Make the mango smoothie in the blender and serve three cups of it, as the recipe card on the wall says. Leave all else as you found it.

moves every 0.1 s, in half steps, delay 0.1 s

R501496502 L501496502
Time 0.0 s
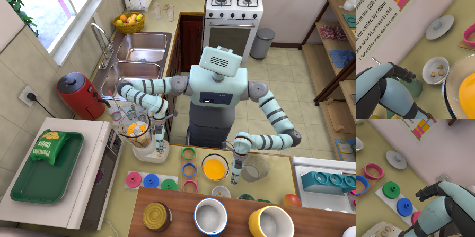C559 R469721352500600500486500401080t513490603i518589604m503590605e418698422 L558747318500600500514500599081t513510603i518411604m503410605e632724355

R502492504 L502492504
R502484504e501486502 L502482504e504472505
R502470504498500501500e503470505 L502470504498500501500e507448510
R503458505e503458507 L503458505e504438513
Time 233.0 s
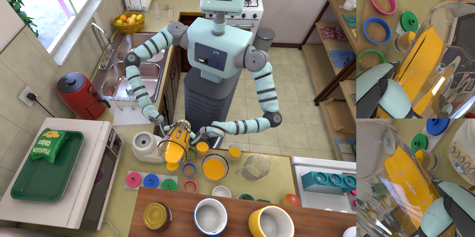C559 R488729365595494469489586450080t515469589i518610590m503610591e429675452 L493729364406496534520414547081t516531589i518390590m503390591e611712378

hold
Li500515508
hold
hold
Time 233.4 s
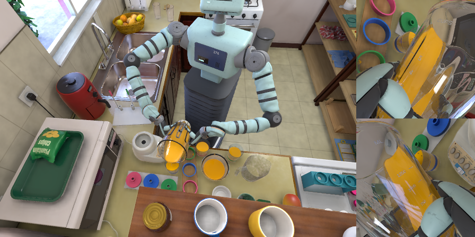C559 R488729365595494469489585449080t515469589i518610590m503610591e429676453 L493729364406497534520415548081t516531589i518390590m503390591e611712378

hold
hold
Li500514508
hold
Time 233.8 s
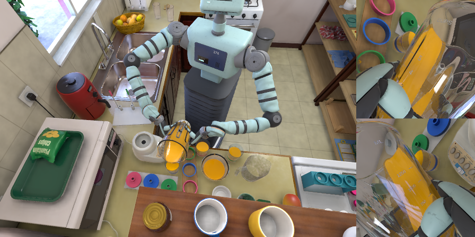C559 R488729365595494469489585449080t515469589i518610590m503610591e429676453 L493729364406497534521415548081t516531589i518390590m503390591e611712378

hold
hold
Li501514508
hold
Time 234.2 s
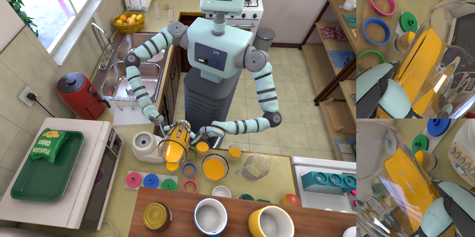C559 R488729365595494469489585449080t515469589i518610590m503610591e429676453 L493729364406496534521415548081t516531589i518390590m503390591e611712378

Li501513508
Li500513508
hold
hold
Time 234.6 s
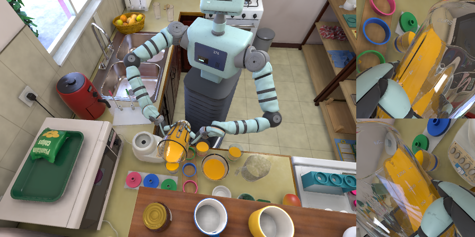C559 R488729365595494469489585449080t515469589i518610590m503610591e429676453 L493729364406496534521414548081t516531589i518390590m503390591e611712378

hold
hold
hold
hold
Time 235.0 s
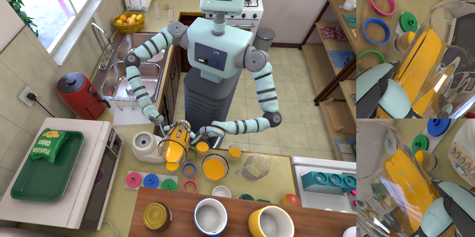C559 R488729365595494469489585449080t515469589i518610590m503610591e429676453 L493729364406496534521415548081t516531589i518390590m503390591e611712378

hold
Li500513508
hold
R527484500498504500500 L492482510498504500500
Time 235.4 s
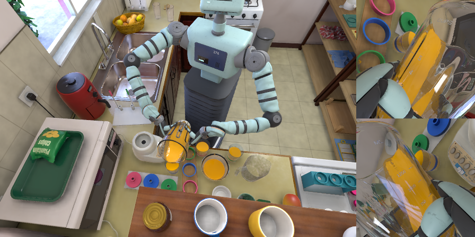C559 R488729365595494469489585449080t515469589i518610590m503610591e429676453 L493729364406496534521415548081t516531589i518390590m503390591e611712378

R533474501498508500500 L498472511496510501500
R546458502496518501500 L510456510494520499500
R560440503493528504500 L523438509494530499500
R568430503491532504500 L531428509490536502500
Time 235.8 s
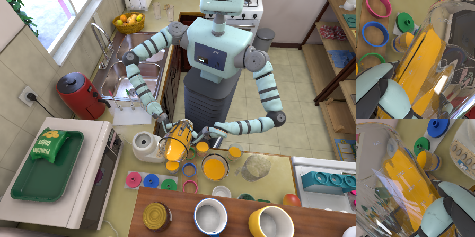C559 R493724365591493459483584449080t515469589i518610590m503610591e428675454 L497724364410497544525415547081t516531589i518390590m503390591e613708376

R568430503489534505500 L531426509487538505500
R562432502488536509500e518480473 L525428513486538509500i499513508
R554436502486534511500i501487508e527488465 L518432514484536512500
R543444500483530514500 L510440516483534514500
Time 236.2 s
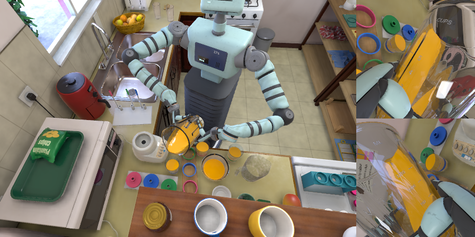C559 R503711366578493437466579449080t515469589i518610590m503610591e428670453 L506711364425498566542421545081t516531589i518390589m503390591e618700374

R533450501481528517500i501487508 L503448520481530517500
R520460499480526521500 L493458522480528519500
R512468499481524523500 L485464524479526523500
R502474500479522525500 L477472526479524525500
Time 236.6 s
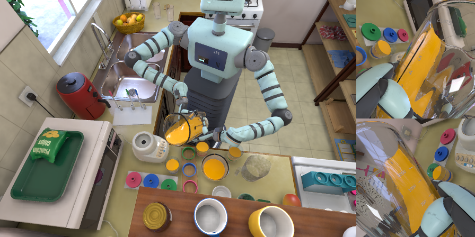C559 R506703367564493424445566448080t515469589i518610590m503610591e432669448 L509703364441499581561434544081t515531589i517390589m503390591e616700373

R491480498480520527500 L469480528480520527500i501513509
R481490498480516529500 L459488528478516530500
R471496498479512532500 L451496528478514530500t503495504
R458502497479508532500i501488508 L441502528478510530500i501514509
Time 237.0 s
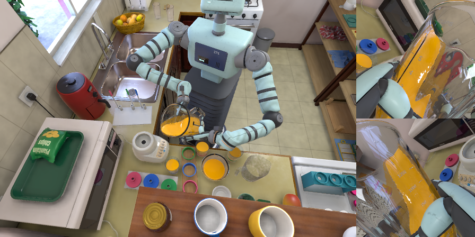C559 R502702369555494417427544448080t514469589i518610590m503610591e434673446 L504702365452500588578455543081t515531589i517389589m503390591e608707374

R450506495481504533500 L433506530479504532500
R439512495481500533500 L423512530479500534500
R429516494479496534500 L414518528479498532500
R416518493480490531500i501487507 L404522528478492530500
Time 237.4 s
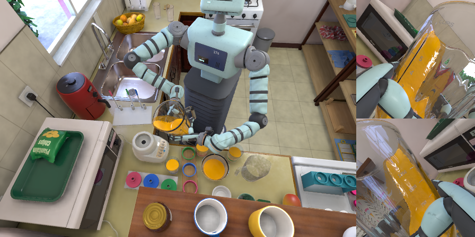C559 R488706370555494417419517445080t514469589i518610590m503610591e430674451 L490706366453501588587482546081t514531589i517390590m503390591e594716378

R408520490482486529500 L395522526478486530500
R401522488482480527500i501488507e482486529 L387524526479480525500
R398520486485474522500e489486517 L384522522482474519500i502514508
R402514484489472515500 L388518520484470512500
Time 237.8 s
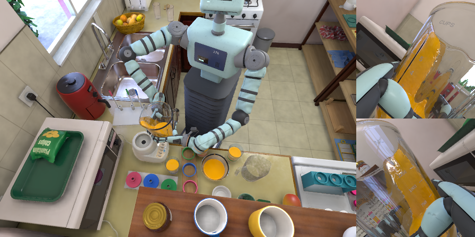C559 R466713370567495426425493434080t514469589i518610590m503610591e424672461 L468712367442502581581507558081t514531589i517390590m503390591e575723387

R410510482492470510500 L393514516490468509500
R422502481495470507500 L405504516493470504500t503495504
R438498479499472504500 L417500515496472499500
R459494483500478502500 L437496512498476498500e449478518
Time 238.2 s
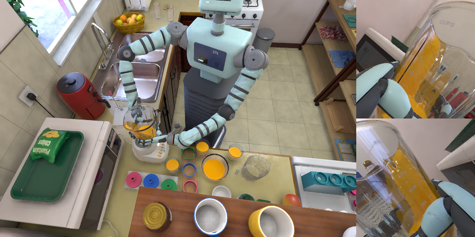C559 R444717368582495443443485419080t514469589i518610590m503610591e422673463 L447717366425503566566514574081t514531589i518390590m503390591e558722395

R482490486502486502500 L458492514498484500500t503495503e465478508
R502488489502492502500i501489508 L474490514498492500500e474484504
R515488493 Le480488503
Lt503494504i501512508
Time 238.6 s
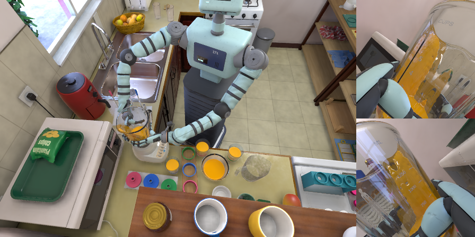C559 R436718367587496451451486414080t514469589i518610590m503610591e424675460 L440718365419503558558514581081t515531589i518391590m503390591e552720397

hold
hold
Ri501488507
hold
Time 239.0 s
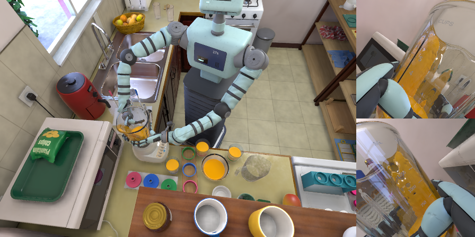C559 R436718367587496451451486414080t514469589i518610590m503610591e424676460 L440717365418503558557514581081t515531589i518390590m503390591e552720397

hold
Rt504508505
Li501512507
Ri500489507
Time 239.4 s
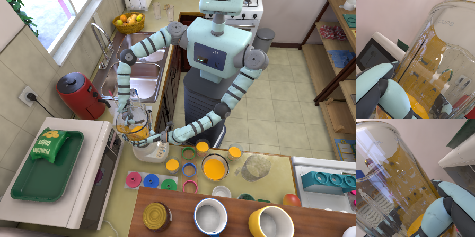C559 R436718367587496451451486414080t514469589i518610590m503610591e424676460 L440717365418503558557514581081t515531589i518390590m503390591e552720397

hold
hold
hold
hold
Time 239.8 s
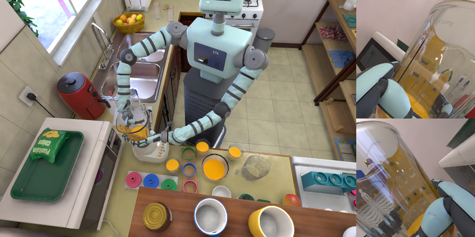C559 R436718367587496451451486414080t514469589i518610590m503610591e424676460 L440717365418503558558514581081t515531589i518390590m503390591e552720397

Ri501490506
Li501511507
hold
hold
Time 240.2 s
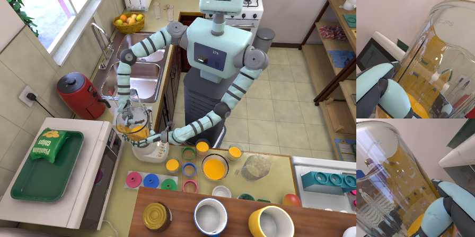C559 R436718367587496451451486414080t514469589i518610590m503610591e424676460 L440717365418503558558514581081t515531589i518390590m503390591e552720397

R521492493 L493492516
R523498493 L495496515
R523504493 L495502515e488490501
R523508493 L493508516e486488501
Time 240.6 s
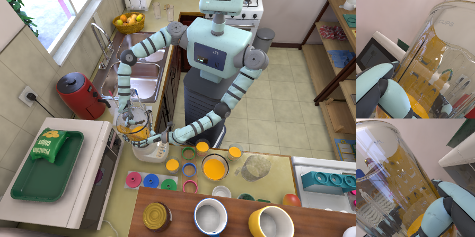C559 R437719367587496451451486414080t514469589i518610590m503610591e424676460 L440718365418503558558514581081t515531589i518390590m503390591e552720397

R521510493 L493512514i501511507e482490504
R521512493 L493512516e481490506
R521514493 L493512516e481488506
R521512493i500490507 L491512516498500498500e481486504
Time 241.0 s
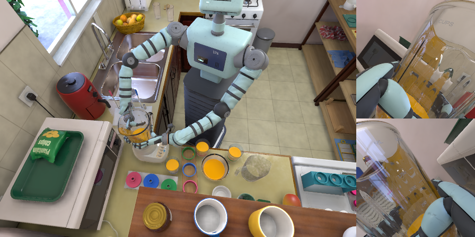C559 R437724367587496451451486414080t514469589i518610590m503610591e426680459 L440724365418503558558514581081t515531589i518390590m503390591e551720398

R521508493 L491508516e482488504
R521502493 L493502516i501510506e482488502
R521496493i501490507 Lt504494504e484488502
hold
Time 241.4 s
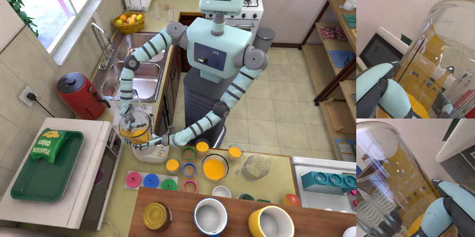C559 R437727367587496451451486414080t514469589i517610590m503610591e427684458 L440727365418503558558514581081t516531589i518390590m503390591e550719398

hold
R514492499t504508506 L497490513
R507492503 L502490508
R496488509 L514486499e513496485
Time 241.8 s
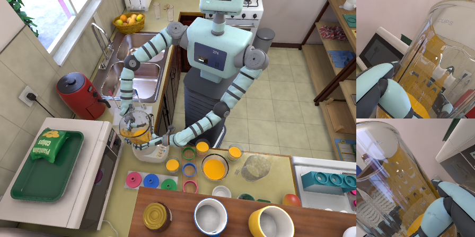C559 R437727367587496451451486414080t515469589i518610590m503610591e427684458 L441727365418504558558514581081t516531589i518390590m503390591e551719398

R481480517t503508505 L528478489t502494504e527500475
R470472523 L539472481i501507505e535502472
R465470525t500503502i501497502 L542466478t500498502i501504503
R472476521t496495497i500501499 L536470479t496504498i500500501
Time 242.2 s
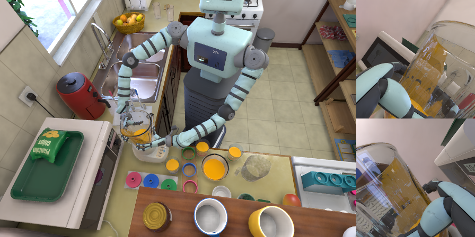C559 R431724370587496451451486414080t518476594i518602596m503610591e425682461 L446723361418504558558514580081t518526592i518397595m503390591e557720394

R481482515t495493495i500505496 L526478486t495505496i501499499
Rt496493495i499508495 L515488493t496505496i500494496
R498494502i500507495 Li500493495
hold
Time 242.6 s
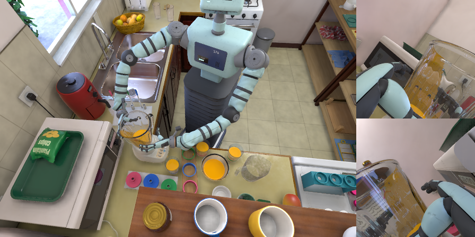C559 R427721373587496451451486414080t513470590i518607592m503610591e423680463 L450720359419504558558514580081t514530589i518395593m503390591e562720390

R504496501
hold
R504496501
L504496501
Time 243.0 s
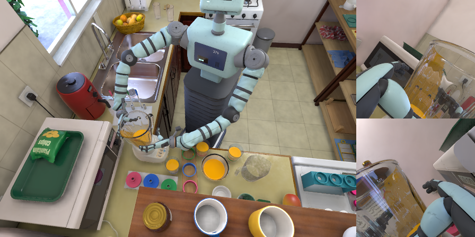C559 R427721373587496451451486414080t513469589i518610590m503610591e423680463 L450720359419504558558514580081t513531589i518391590m503390591e562720390

L508498498
hold
hold
hold
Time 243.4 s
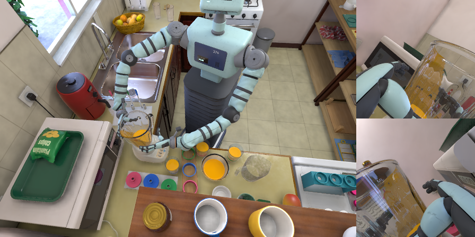C559 R427721373587496451451486414080t513469589i518610590m503610591e423680463 L451720358419504558558514580081t513531589i518391590m503390591e562720390

L510494491498500498500t500495505i499505504m500505504
L517494478492500494500t500490508i499511508m500510508
L527496459483502488500t500489509i500512509m500511509
L542494441476502483500t500491506i500505504m500504504
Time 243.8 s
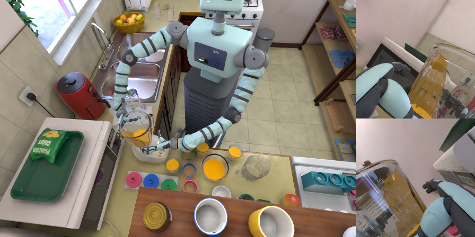C559 R427721373587496451451486414080t513469589i518610590m503610591e423680463 L453720355419510558559516580081t513525594i518397596m503396596e564719388

L562490430466502479500i500504502m500505503
L579488431460506476500t500499501i500505502m500502501
L595486449454512478500t500506496i500502501e569462453
L605486476450518479500t500502499m500501501
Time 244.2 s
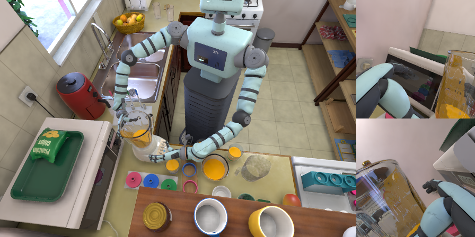C559 R427721373587496451451486414080t513469589i518610590m503610591e423680463 L467720340425538554565527571081t513519599i518404600m503401600e572711378

L610498508450524477500t500496502i500501500
L609510537451528474500t500485506i500509503m500506501
L605524554458530469500t499500500i500499500m500501500
L600538561463530463500t500498501i500499500m500502501
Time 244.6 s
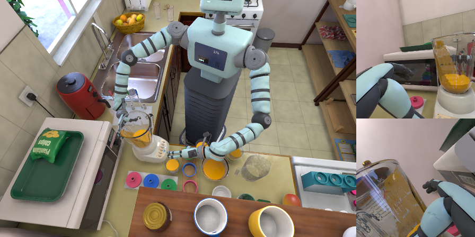C559 R427721373587496451451486414080t513469589i518610590m503610591e423680463 L492722342444570545581535546081t513514601i518408601m503404601e594707372

L595546558464528459500t500490503i500505502m500504502
L592546553465524455500t500502500i500499500m500499500
L585538540469516456500t500505498i500496499
L572528529473510461500m500496499
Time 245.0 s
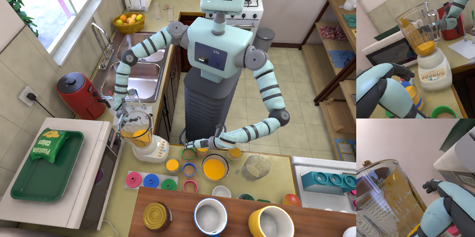C559 R427721373587496451451486414080t513469589i518610590m503610591e423680463 L514733353477593529596516523081t513512602i518408602m503405602e612699371

L549518517479506472500
L529508510488504482500
L513502505496502491500
hold
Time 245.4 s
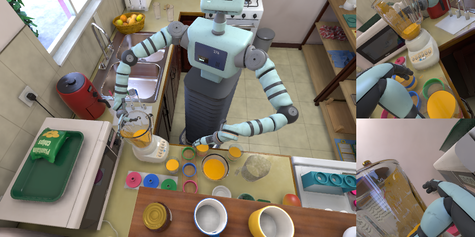C559 R427721373587496451451486414080t513469589i518610590m503610591e423680463 L524737355496599516598501518081t513518599i518403600m503403601e619692371

hold
hold
hold
hold
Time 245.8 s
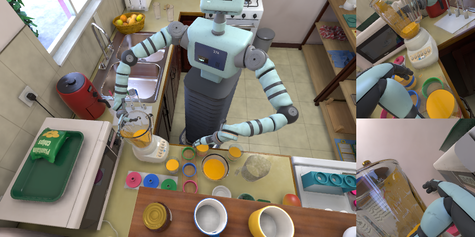C559 R427721373587496451451486414080t513469589i518610590m503610591e423680463 L524738355497599517598500518081t513519599i518403600m503403601e619692371

L499498504
L497498505
hold
hold
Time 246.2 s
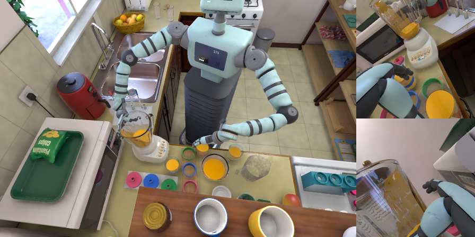C559 R427721373587496451451486414080t513469589i518610590m503610591e423680463 L524738356497599517598500518081t513519599i518403600m503403601e619692371

hold
L501508504
L501520506
L500532508
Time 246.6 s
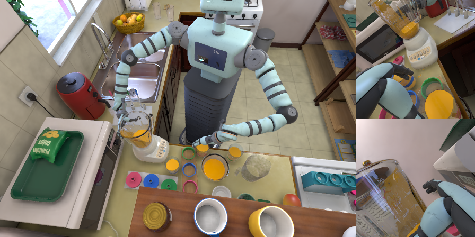C559 R427721373587496451451486414080t513469589i518610590m503610591e423680463 L523739356497599517598500518081t513519599i518403600m503403601e619693371

L500542510
L500542510
L500536508498500500500
L501528506
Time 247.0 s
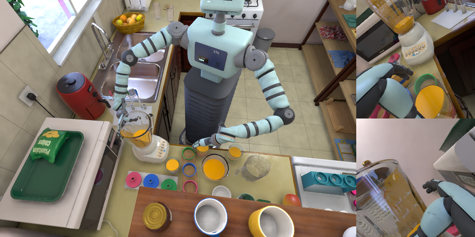C559 R427721373587496451451486414080t513469589i518610590m503610591e423680463 L523748357497599517598500518081t513519599i518403600m503403601e618698373

L499518506
L501508504
hold
hold
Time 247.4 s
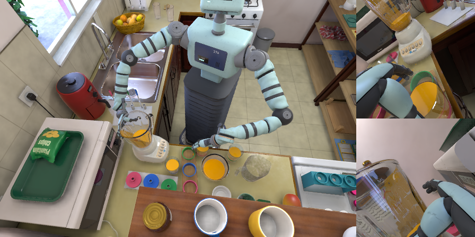C559 R427721373587496451451486414080t513469589i518610590m503610591e423680463 L523752358497599516598501518081t513519599i518403600m503403601e618700374

hold
hold
hold
L502496500
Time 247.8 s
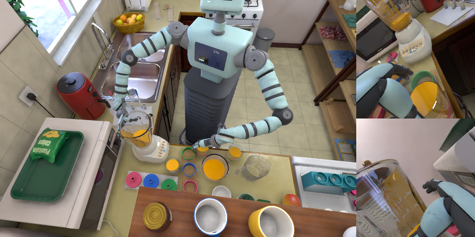C559 R427721373587496451451486414080t513469589i518610590m503610591e423680463 L523752358496599516598501518081t513519599i518403600m503403601e618700374

hold
hold
hold
Lt500494503i500509504m500505503
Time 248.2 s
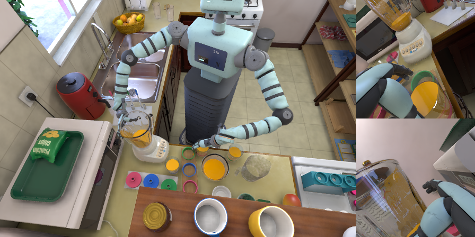C559 R427721373587496451451486414080t513469589i518610590m503610591e423680463 L523752358496599516598501518081t513519599i518403600m503403601e618700374

hold
Lm500505503
Lt500495502i500504502m500506502
Lt500496502i500498500m500505502
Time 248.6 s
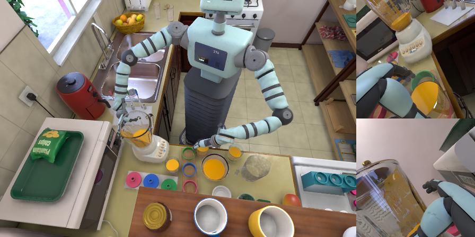C559 R427721373587496451451486414080t513469589i518610590m503610591e423680463 L523752358496599516598501518081t513513602i518410604m503408604e618700374

Lt500496502m500505501
Lt500501500m500505500
Lm500505500
Lm500505500
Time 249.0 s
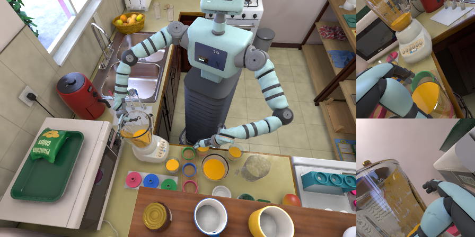C559 R427721373587496451451486414080t513469589i518610590m503610591e423680463 L523752358496599516598501518081t513513602i518408603m503414605e618700374

Lm500505500
Lm500505500
Lm500505500
Lt500497501i500501500m500501500
